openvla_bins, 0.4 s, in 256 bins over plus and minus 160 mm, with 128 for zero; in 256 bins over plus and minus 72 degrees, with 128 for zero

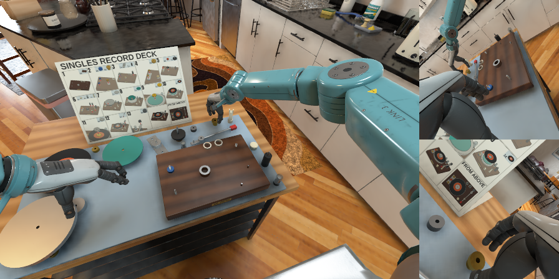R 24 -95 755, 0 66 75, -47 -66 58, 43, tips 15 18 125, 23 75 126, 6 76 125. L -245 123 407, -1 66 76, -73 51 -45, 96, tips 15 12 123, 21 -106 124, 4 -106 125. Base. Head -18 49. Camera 559, 0 -66 -75

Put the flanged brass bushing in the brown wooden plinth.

127 132 133 128 129 128 114 128 128 128 128 128 128 128 128 128 128 128 128 128 128 128 255 128 128 128 128 128 128 128 128 128 128 128 128 128 128
